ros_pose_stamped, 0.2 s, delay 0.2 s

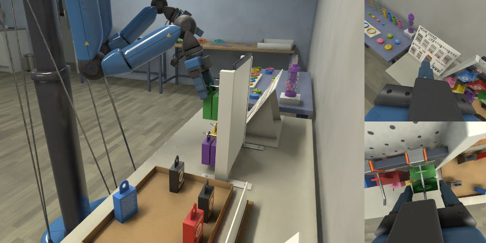R 457 -252 1039, 33 -19 -92, -50 -86 0, 71. L 511 194 1196, 84 -4 -54, 0 -100 8, 0. Base. Camera 258 -1136 1301, 12 92 -38, 99 -13 0
right_pose: {position: {x: 0.4572, y: -0.2518, z: 1.0393}, orientation: {x: 0.947, y: -0.257, z: 0.187, w: 0.051}}
right_gripper: {position: 0.0711}
left_pose: {position: {x: 0.5110, y: 0.1941, z: 1.1958}, orientation: {x: 0.878, y: 0.017, z: 0.477, w: 0.034}}
left_gripper: {position: 0.0000}
base: {forward: 0.0000, left: 0.0000, turn_left: 0.000}

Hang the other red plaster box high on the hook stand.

right_pose: {position: {x: 0.4373, y: -0.2411, z: 1.0536}, orientation: {x: 0.950, y: -0.253, z: 0.179, w: 0.047}}
left_pose: {position: {x: 0.5107, y: 0.1943, z: 1.1959}, orientation: {x: 0.878, y: 0.017, z: 0.478, w: 0.034}}
left_gripper: {position: 0.0003}
base: {forward: -0.0001, left: 0.0000, turn_left: 0.000}
